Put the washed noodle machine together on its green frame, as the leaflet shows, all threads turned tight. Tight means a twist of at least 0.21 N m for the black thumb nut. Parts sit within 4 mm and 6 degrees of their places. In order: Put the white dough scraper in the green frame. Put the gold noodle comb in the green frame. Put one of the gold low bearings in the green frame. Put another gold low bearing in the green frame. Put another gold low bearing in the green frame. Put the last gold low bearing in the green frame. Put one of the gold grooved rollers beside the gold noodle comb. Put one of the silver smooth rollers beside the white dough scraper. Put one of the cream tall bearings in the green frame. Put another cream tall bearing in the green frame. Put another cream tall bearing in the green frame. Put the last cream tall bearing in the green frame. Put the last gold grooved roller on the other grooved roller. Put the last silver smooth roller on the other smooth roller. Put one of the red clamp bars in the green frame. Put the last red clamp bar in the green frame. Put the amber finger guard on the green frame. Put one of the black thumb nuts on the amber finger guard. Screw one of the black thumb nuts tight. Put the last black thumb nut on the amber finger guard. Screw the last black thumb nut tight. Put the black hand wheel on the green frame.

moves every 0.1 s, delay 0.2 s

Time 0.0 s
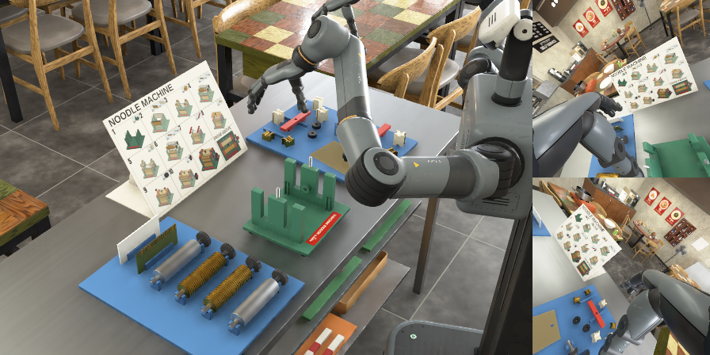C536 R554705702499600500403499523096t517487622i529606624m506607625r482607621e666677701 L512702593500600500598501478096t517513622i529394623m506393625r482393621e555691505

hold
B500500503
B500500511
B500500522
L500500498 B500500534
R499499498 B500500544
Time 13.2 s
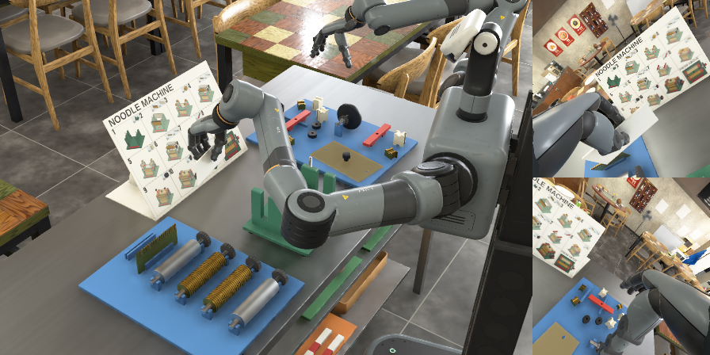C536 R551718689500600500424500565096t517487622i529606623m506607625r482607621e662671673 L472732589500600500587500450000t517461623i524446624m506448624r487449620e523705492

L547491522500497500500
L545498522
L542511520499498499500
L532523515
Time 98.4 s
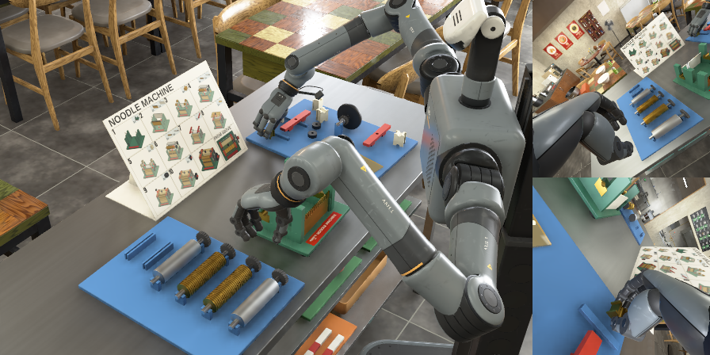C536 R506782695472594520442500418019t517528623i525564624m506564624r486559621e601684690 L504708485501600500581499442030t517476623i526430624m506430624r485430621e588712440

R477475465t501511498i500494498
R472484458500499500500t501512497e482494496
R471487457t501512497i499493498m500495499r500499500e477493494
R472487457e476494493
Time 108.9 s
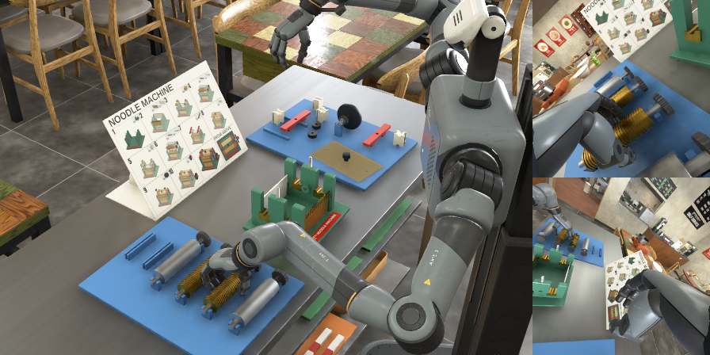C536 R522708665500600500409500459031t517523623i526571625m506571625r485571621e627684689 L482784527500600500581500442050t517487623i527420624m506420624r484420621e572739456

Lt500491500i499508500m500508500r501508500
R500500500 Lt500487500i499512500m500512500r501512500
Lt500489500i499511500m500511500r501510500
Lt500496499i500499500m500498500r500501500
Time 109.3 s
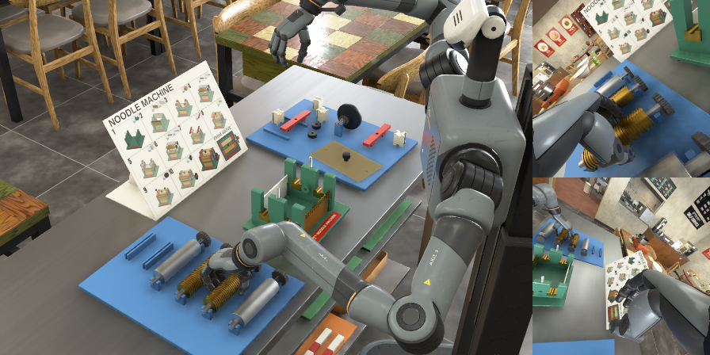C536 R522708665500600500409500459031t517523623i526571625m506571625r485571621e627684689 L482784527500600500581500442040t517481623i526425624m506425624r485425621e572739456

Lt502483496i500504499m500500499r500501499
Lt503472492i499511497m500503498
Lt503471491i499513496m500506497r500505499
L499498501t503470490i499517495m500510497r500505499
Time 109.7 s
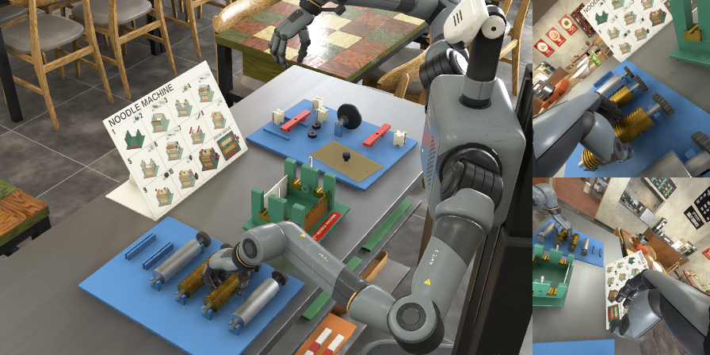C536 R522708665500600500409500459031t517523623i526571625m506571625r485571621e627684689 L483784527500600500581500442035t517479623i526428625m506427624r485428621e572739456

L499490501
L499481501
L499470500
L501462500
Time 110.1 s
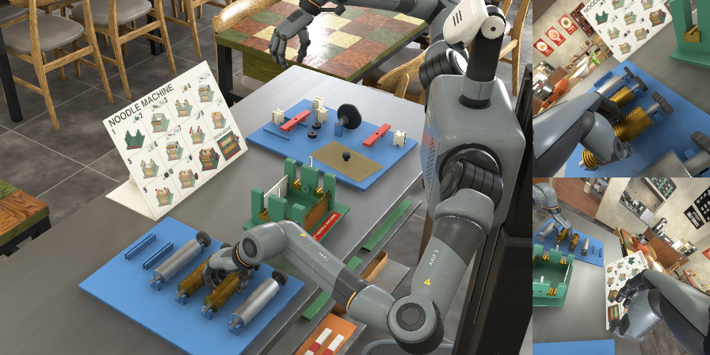C536 R521708665500600500409500459031t517523623i526571625m506571625r485571621e627684689 L482782527500600500581500442033t517477623i526428624m506428624r485427621e572739456

L501453501
L501448501
L500446500
L501446502499500499500
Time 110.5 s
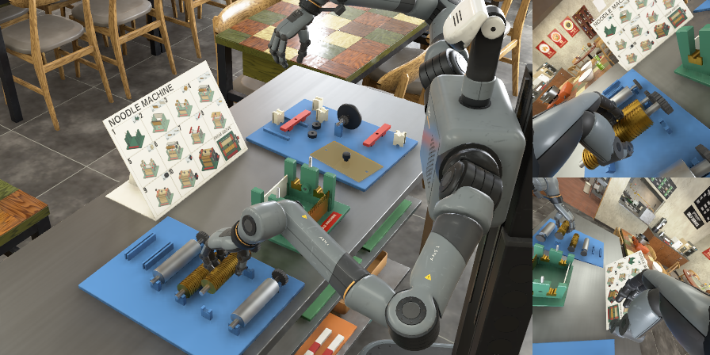C536 R521708665500600500409500459031t517523623i526571625m506571625r485571621e627684689 L483766527500600500581501442033t517477623i526428624m506428624r485428621e570733454

L508451512498500498500
L515459523498500497500
L523474533497500496500
L527485540496499495500
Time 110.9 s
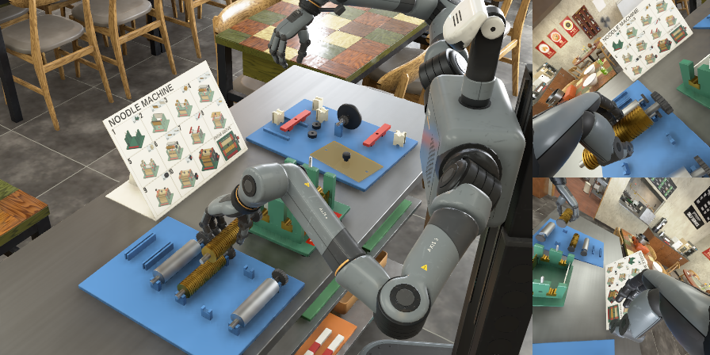C536 R521708664500600500409500459031t517523623i526571625m506571625r485571621e627684689 L485745530502600499581498442033t517477623i526428624m506428624r485427621e564725454

L529490543496499495500
L529490543496500495500
L529491542496500494500
L529491542496499494500
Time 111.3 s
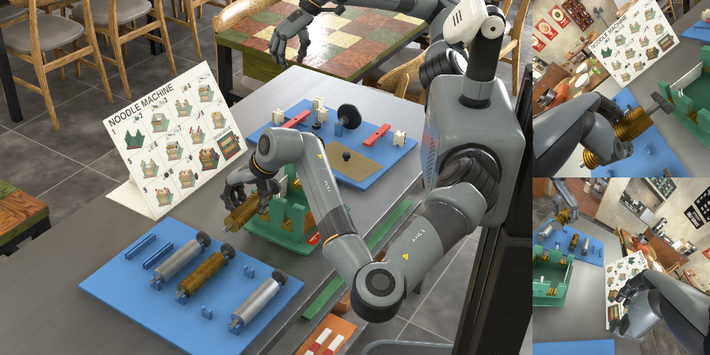C536 R521708665500600500409500459031t517523623i526571625m506571625r485571621e627684689 L497739547509599493582489443033t517477623i526428624m506428624r485427621e554723461

L529491542496499495500
L529490543496500495500e475491536
L529490543496500494500e476479534
L529491542496499494500e478470534
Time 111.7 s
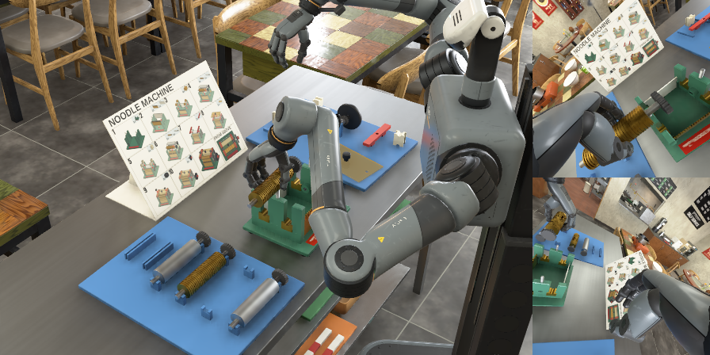C536 R521708665500600500409500459031t517523623i526571625m506571625r485571621e627684689 L510736566518598487581478445033t517477623i526428624m506428624r485427621e542722475

L529492542497499494500e482470533
L528496541497499495500e485469535
L523511534497499496500e491485528
L518526525498500496500e496504522
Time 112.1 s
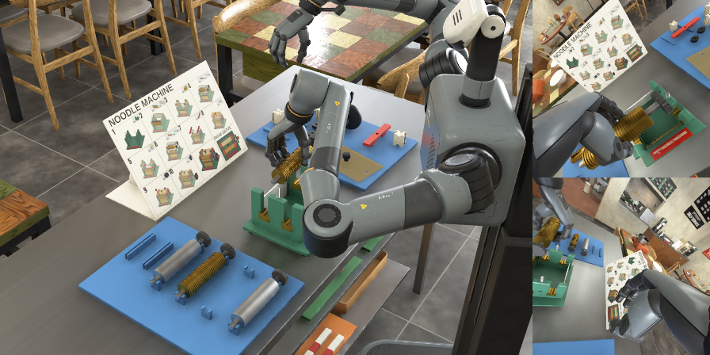C536 R521708665500600500409500459031t517523623i526571625m506571625r485571621e627684689 L523734585527595482579467448033t517477623i526428624m506428624r485427621e533711491

L510533514e500514510
L503532504e502516500
L500525499e502511496
L501519498
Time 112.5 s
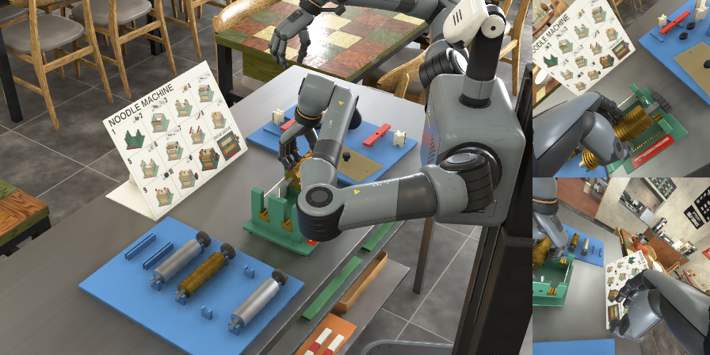C536 R521708665500600500409500459031t517523623i526571625m506571625r485571621e627684689 L529746594531593478577462449033t517477623i526428624m506428624r485427621e531710501

L500509500
hold
L500498500
hold
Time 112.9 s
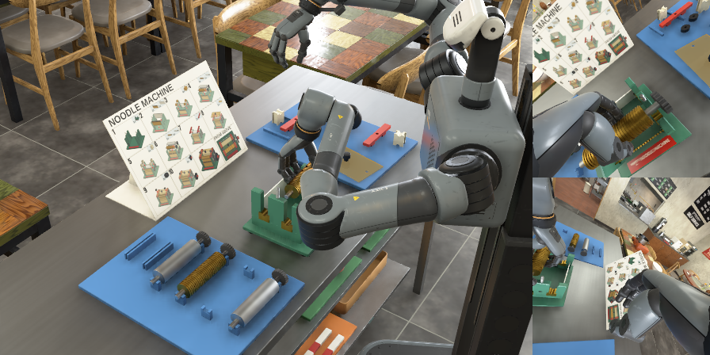C536 R521708665500600500409500459031t517523623i526571625m506571625r485571621e627685689 L529753594531593479577463449033t517477623i526428624m506428624r485427621e531714500

hold
hold
L501497500
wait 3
L501502499498501502500
L502508499496501504500
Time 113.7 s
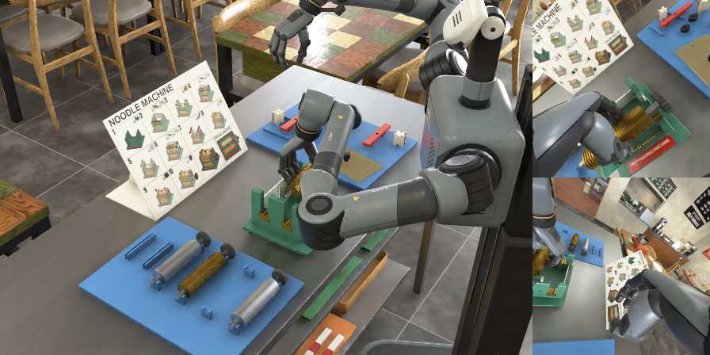C536 R521708665500600500409500459031t517523623i526571625m506571625r485571621e627685689 L530753594531593479577463449033t517477623i526428624m506428624r485427621e531714500

L502515500497501503500
L501520500t502471491i499518496r500506499
L500519500499500500500
L499516500
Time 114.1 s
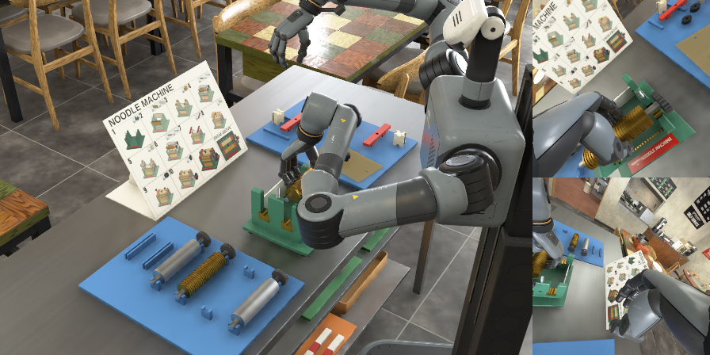C536 R521708665500600500409500459031t517523623i526571625m506571625r485571621e627685689 L530758594527593475578464449033t517477623i526428624m506428624r485427621e531715501

L499513500
L500512500500500501500
L500509500
L500505500
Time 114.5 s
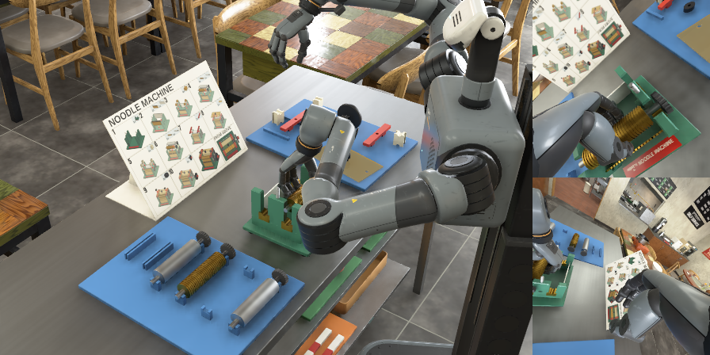C536 R521708665500600500409500459031t517523623i526571625m506571625r485571621e627685689 L529766594527593474578463449033t517477623i526428625m506428624r485427621e532718501

L501501501
L501499502
L501499502
L501499501500500500500
